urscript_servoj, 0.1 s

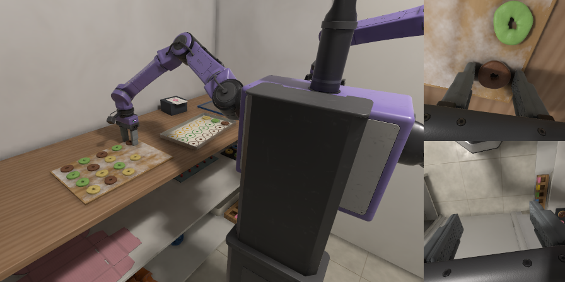R joints 144 8 69 100 116 90 -132, 355 56 267, 0 0 -100, 0 100 0, 94. L joints 140 53 -84 82 63 -61 -101, 57 749 22, 0 0 -100, -1 100 0, 53. Torso joints 692. Base. Camera -547 -98 534, 74 50 -46, 57 -82 2
servoj([2.5134, 0.1347, 1.2019, 1.7466, 2.0258, 1.5718, -2.3043]) # right
rq_move(0) # right
servoj([2.4422, 0.9293, -1.4611, 1.4376, 1.0981, -1.0685, -1.7695]) # left
rq_move(112) # left
set_torso([0.692])
set_base([0.000, 0.000, 0.0000])

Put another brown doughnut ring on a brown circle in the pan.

servoj([2.4421, 0.9240, -1.4605, 1.4475, 1.1003, -1.0543, -1.7800]) # left
rq_move(155) # left
set_base([0.000, 0.000, 0.0002])
